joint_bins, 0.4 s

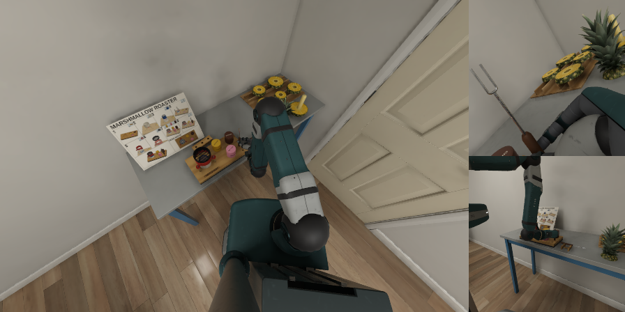R joints -18 69 124 -89 80, 538 197 952, 52 80 -30, 83 -55 -1, 1, tips 15 36 124, 16 57 126, 7 45 62. Torso joints 788. Base. Camera 5 180 1722, 48 5 -87, 10 -100 0

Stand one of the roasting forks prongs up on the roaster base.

128 135 122 126 128 1 128 128 128 128 128 128 128 128 128 128 128 128 128
